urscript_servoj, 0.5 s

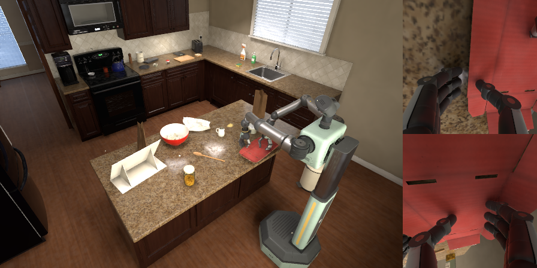R joints 97 27 -126 93 -35 28 -26, 495 -43 941, -23 48 -85, -97 -18 16, 50, tips 0 -34 144, 23 36 147, 0 34 147, -23 34 147. L joints 90 -3 -122 41 -75 30 139, 623 68 937, -15 0 -99, -99 -6 15, 25, tips 0 20 145, 23 -22 148, 0 -23 148, -23 -23 148. Torso joints 821. Base. Camera -435 1450 2303, 63 -51 -59, -63 -78 0
servoj([1.6949, 0.4792, -2.1906, 1.6211, -0.6134, 0.4972, -0.4580]) # right
rq_move(154) # right
set_thumb([0.000, -0.034, 0.144]) # right
set_index([0.023, 0.036, 0.147]) # right
set_middle([0.000, 0.034, 0.147]) # right
set_ring([-0.023, 0.034, 0.147]) # right
servoj([1.5760, -0.0588, -2.1324, 0.7098, -1.3019, 0.5289, 2.4323]) # left
rq_move(205) # left
set_thumb([0.000, 0.020, 0.145]) # left
set_index([0.023, -0.022, 0.148]) # left
set_middle([0.000, -0.023, 0.148]) # left
set_ring([-0.023, -0.023, 0.148]) # left
set_torso([0.821])
set_base([0.000, 0.000, 0.0000])

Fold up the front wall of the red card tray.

servoj([1.6717, 0.4676, -2.1992, 1.6012, -0.6087, 0.4979, -0.4649]) # right
rq_move(126) # right
set_thumb([0.000, -0.047, 0.146]) # right
set_index([0.023, 0.028, 0.147]) # right
set_middle([0.000, 0.035, 0.147]) # right
servoj([1.5795, -0.0622, -2.1363, 0.7030, -1.3127, 0.5390, 2.4249]) # left
rq_move(210) # left
set_thumb([0.000, 0.019, 0.146]) # left
set_index([0.023, -0.024, 0.149]) # left
set_middle([0.000, -0.019, 0.147]) # left
set_ring([-0.023, -0.018, 0.147]) # left
set_torso([0.820])
set_base([0.000, 0.000, 0.0002])
